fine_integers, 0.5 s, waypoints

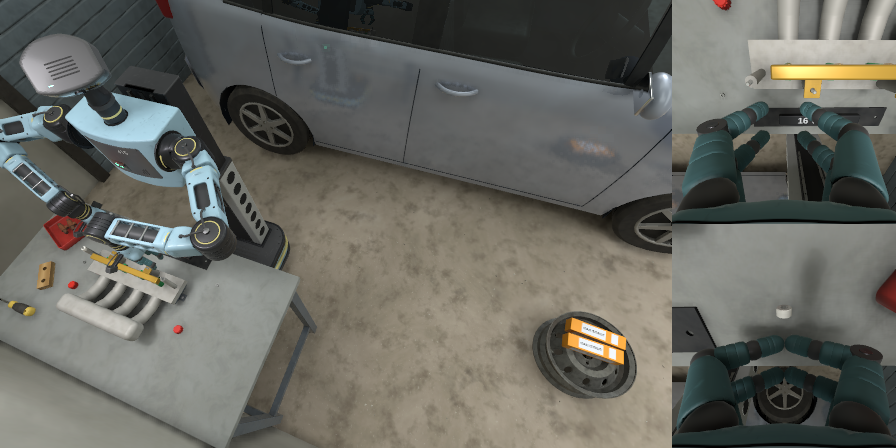R 239 -249 840, -17 0 -99, -1 -100 0, 0, tips 19 -7 109, 19 9 109, -19 8 109, -19 -8 109. L 345 117 1001, 0 0 -100, -2 -100 0, 32, tips 19 24 131, 19 -24 131, -19 -24 131, -19 24 131. Base. Camera 501 870 1950, -42 -21 -88, -33 94 -6
23860,-24880,84025,-31279,201,2699,0,1855,-736,10903,1857,871,10910,-1857,786,10918,-1857,-791,10897,34521,11653,100086,31404,-368,-38,3190,1867,2423,13105,1857,-2387,13100,-1857,-2436,13119,-1857,2372,13069,0,0,0

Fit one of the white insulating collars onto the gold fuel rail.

24973,-24905,82428,-31268,176,2681,0,1855,-453,10903,1857,422,10747,-1857,354,10735,-1857,-356,10747,34529,11652,100097,31404,-371,-35,3198,1867,2419,13120,1857,-2362,13119,-1857,-2493,13163,-1857,2397,13090,-1,1,0
